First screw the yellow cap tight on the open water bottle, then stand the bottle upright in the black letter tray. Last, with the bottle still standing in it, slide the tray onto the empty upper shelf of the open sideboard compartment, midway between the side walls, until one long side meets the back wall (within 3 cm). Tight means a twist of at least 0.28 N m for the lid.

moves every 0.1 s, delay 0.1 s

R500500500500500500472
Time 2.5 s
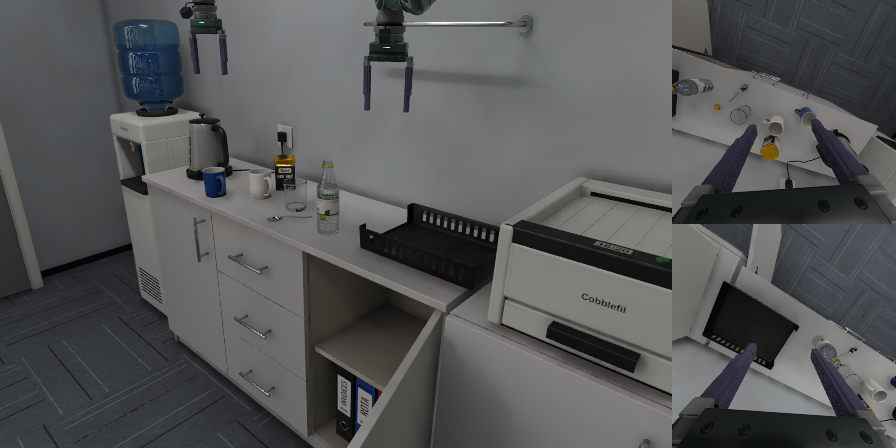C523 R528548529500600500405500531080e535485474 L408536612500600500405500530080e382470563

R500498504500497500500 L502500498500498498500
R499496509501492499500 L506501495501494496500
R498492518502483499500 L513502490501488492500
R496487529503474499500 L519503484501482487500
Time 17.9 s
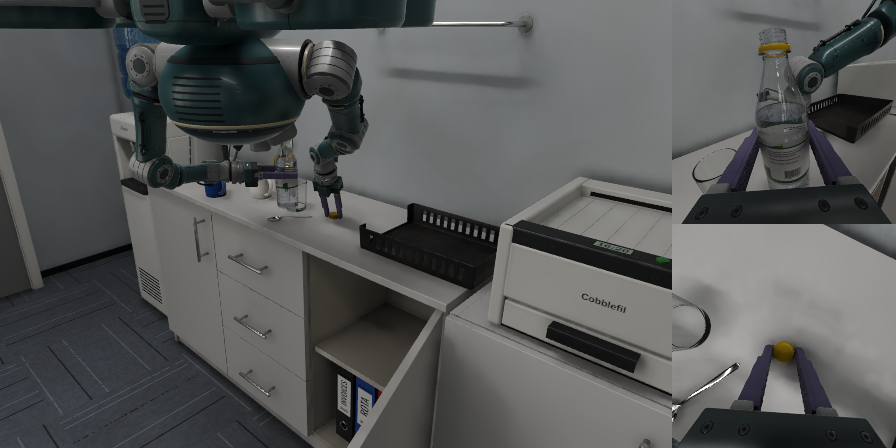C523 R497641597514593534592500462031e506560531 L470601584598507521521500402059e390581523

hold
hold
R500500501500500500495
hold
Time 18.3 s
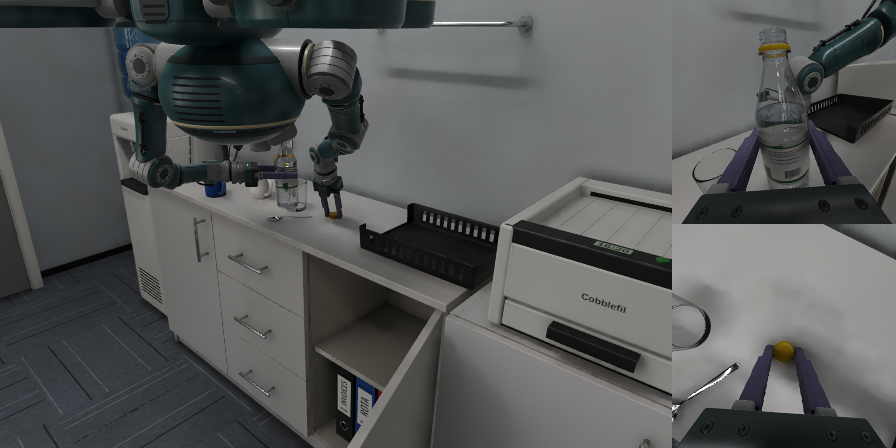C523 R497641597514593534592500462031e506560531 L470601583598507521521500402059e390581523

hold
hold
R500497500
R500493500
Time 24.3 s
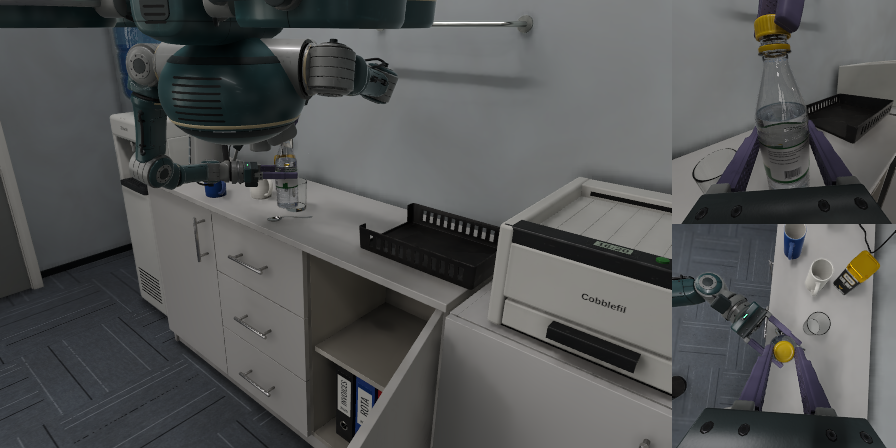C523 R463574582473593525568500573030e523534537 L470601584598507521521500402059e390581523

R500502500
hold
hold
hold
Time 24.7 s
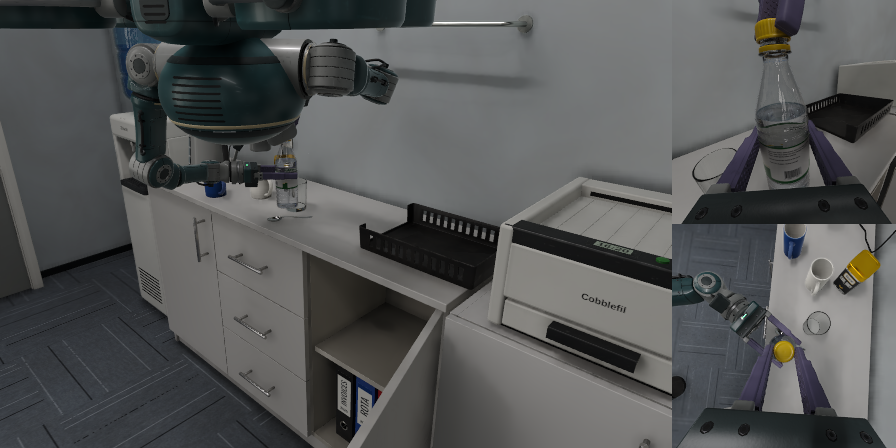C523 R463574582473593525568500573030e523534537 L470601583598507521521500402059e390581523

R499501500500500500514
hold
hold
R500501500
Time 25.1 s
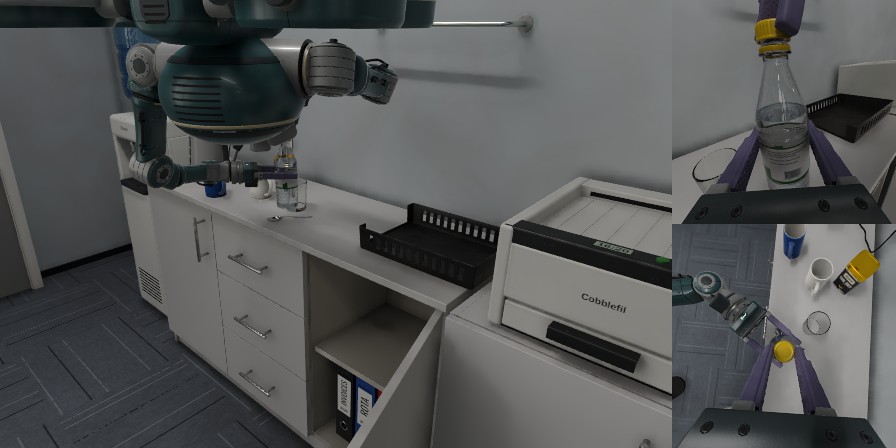C523 R463574582473593525568500573030e523534537 L470601583598507521521500402059e390581523

hold
hold
hold
hold
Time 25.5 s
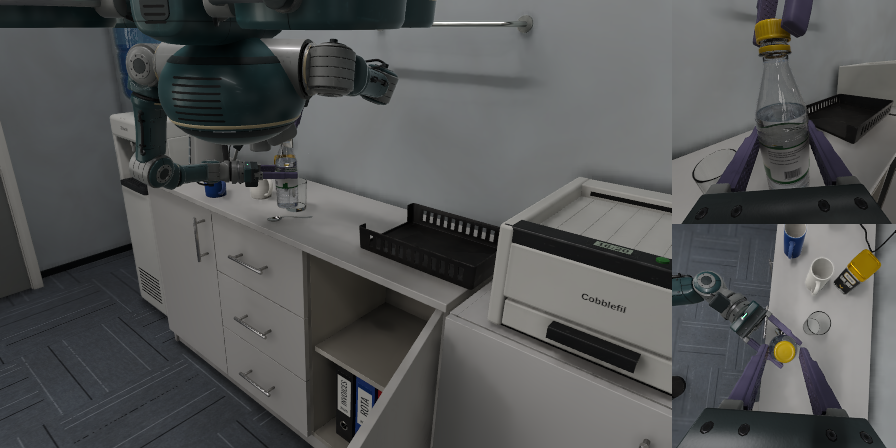C523 R463574582473593525568500573044e523535537 L470601584598507521521500402059e390581523

R500500501498501499500
R500500500495503496500
R500501500491507493500
R500501500487511490500
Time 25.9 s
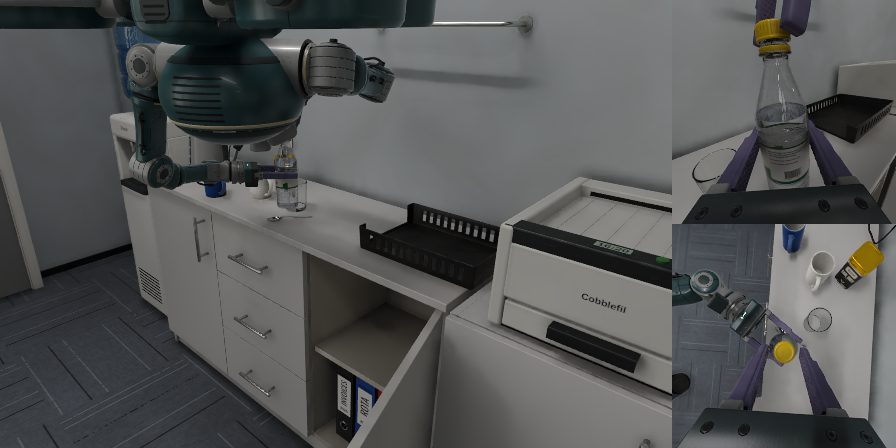C523 R463575582477595521571501571044e521534538 L470601584598507521521500402059e390581523

R501501500485515488500
R500501499486519488500
R500501499490519491500e472486507
R500500500494515494500
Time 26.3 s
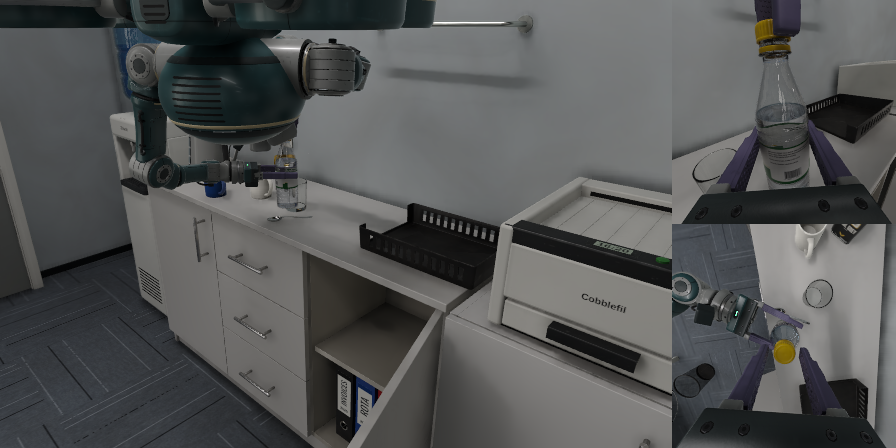C523 R463575582496600503586502552044e508528543 L470601584598507521521500402059e390581523

R501499501497510497495
hold
hold
R500500500501500500495
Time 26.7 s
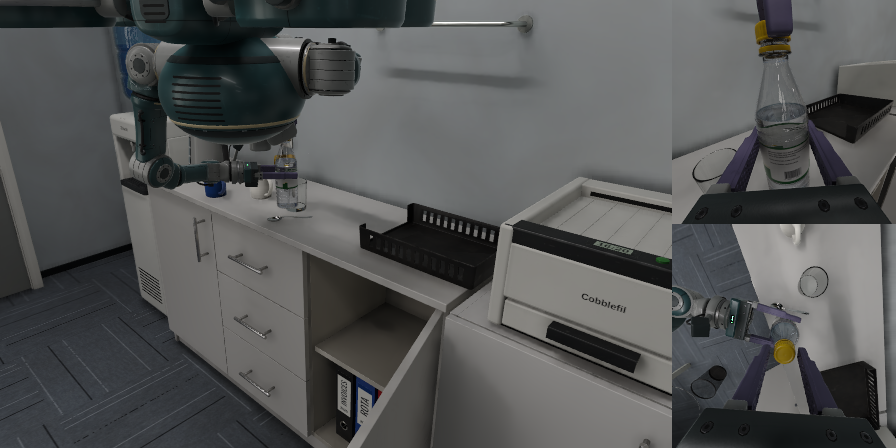C523 R463575582500600499591500541039e502525544 L470601584598507521521500402059e390580523

hold
R501500500500500500495
hold
R500500500500500500495
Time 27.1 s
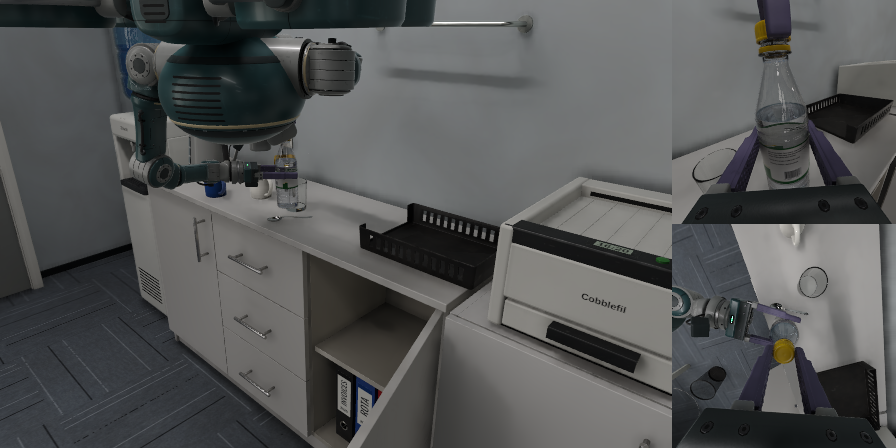C523 R463575582500600500591500540031e503525544 L470601583598507521521500402059e390580523

hold
hold
hold
hold
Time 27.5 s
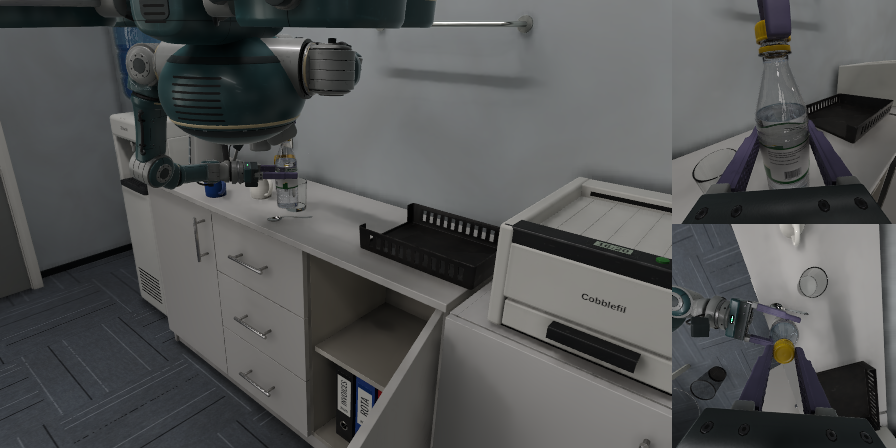C523 R463575582500600500591500540030e503525544 L470601583598507521521500402059e390580523

R500500501500511500500
R500500501500524500500e502498499
R500500500500538500500
R500500500500548500500
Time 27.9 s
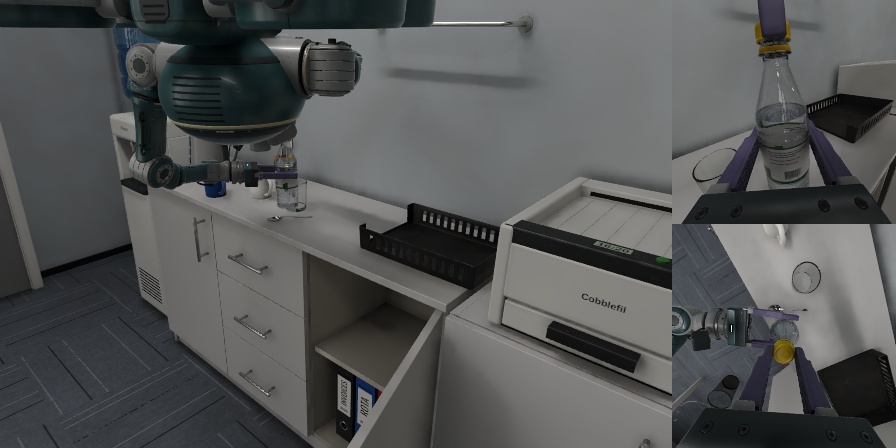C523 R463575582500600500598500518030e503525544 L470601584598507521521500402059e390581523

R500500500500553500500
R500501500500554499500
R500501500500554499500
R501500500500555500500
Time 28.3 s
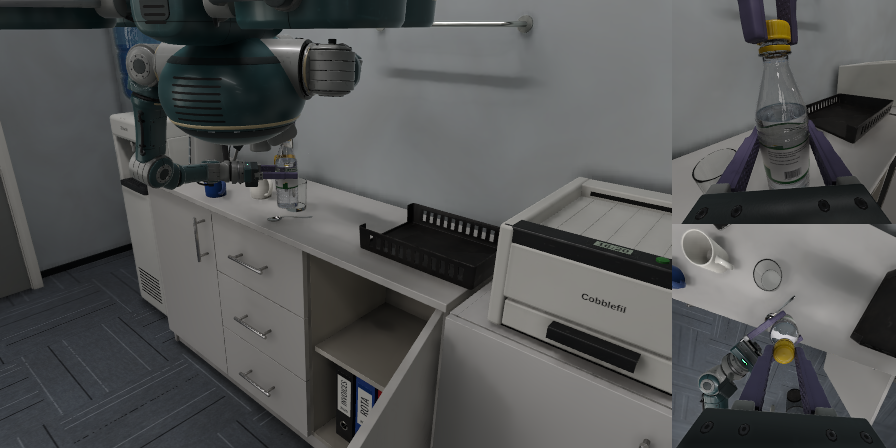C523 R463575582500600500577500436030e503526544 L470601583598507521521500402059e390581523

R501500500500555500500
R501500500499555499500e499498500
R500501500499555499500e499492501
R501500500499554499500
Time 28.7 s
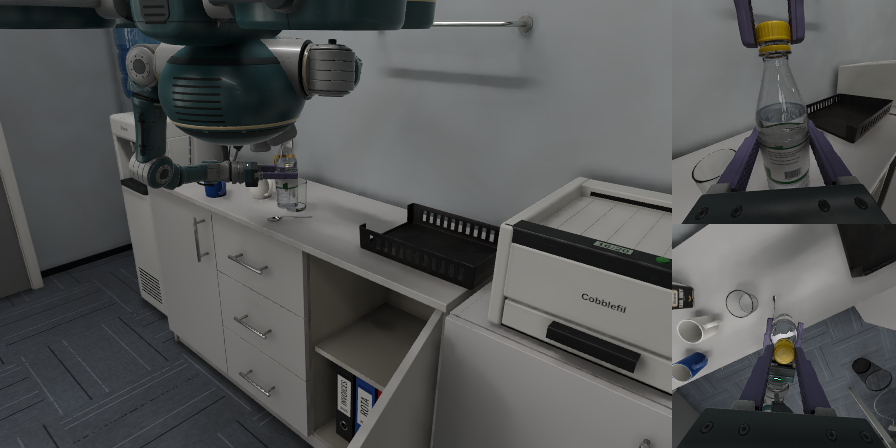C523 R463576582500600500516500401030e503527544 L470601583598507521521500402059e390581523

R501500500499554500500
R500501499499554500500
R500500499499555499500
R500500499499555499500
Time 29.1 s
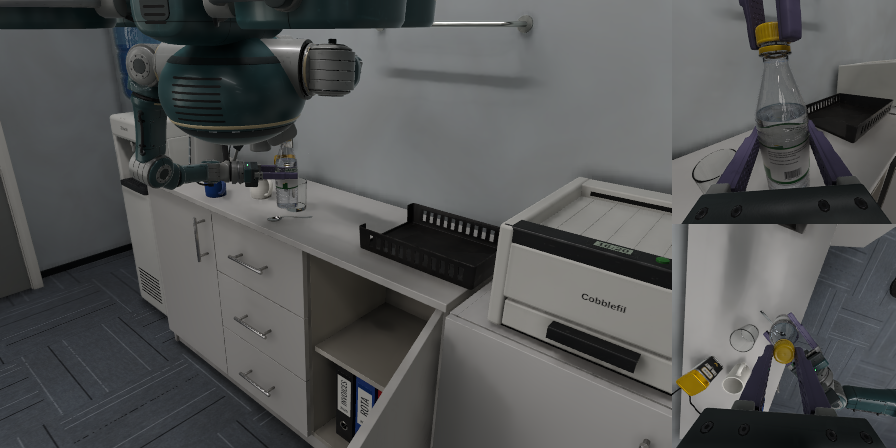C523 R463576582500600500440500420030e503527544 L470601583598507520520500402059e390581523

R500500500500554500500e502496500
R500500499500555500500
R500500500500555500500
R500500500499554500500e499500500
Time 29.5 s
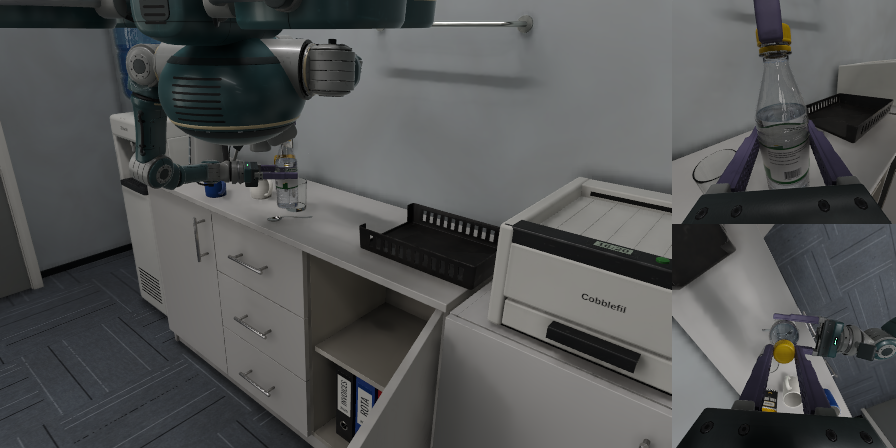C523 R463576582500600500401500488030e503526544 L470601583598507521521501402059e390581523

R500500500499554500500
R500500499500553500500
R500500499500548500500
R500500500499542500500e501494500
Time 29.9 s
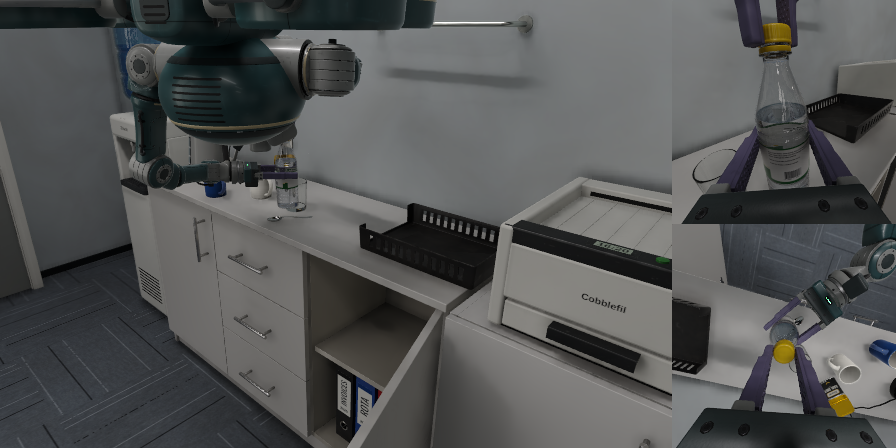C523 R463576582500600500422500562030e503527544 L470601583598506521521501402059e390581523

R500500500499535500500
R501500500500530500500
R500500499500524500500
R500500500499520500500
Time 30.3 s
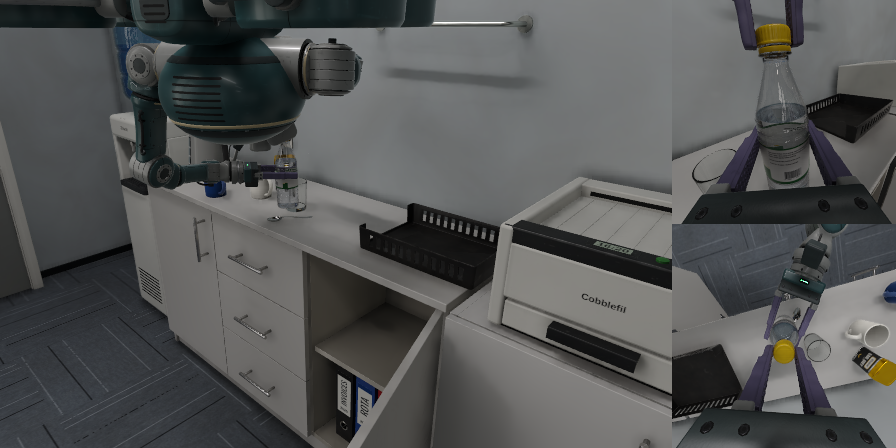C523 R463576582500600500460499592030e503526544 L470601583598507520520500402059e390580523

R500500500499516500500
R500500500500512499500
R501500500500508499500
hold
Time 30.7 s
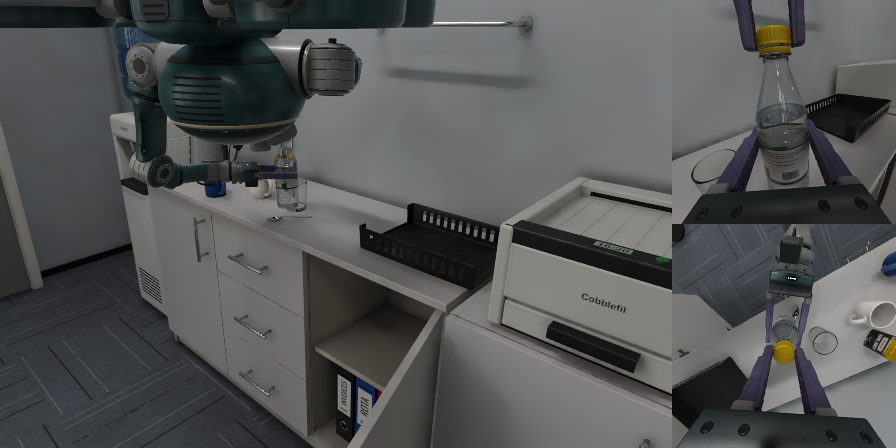C523 R463576582500600500479500598031e503527544 L470601583598507519519500402060e390580523

hold
hold
R500499500500506500500
R500499500500512500500
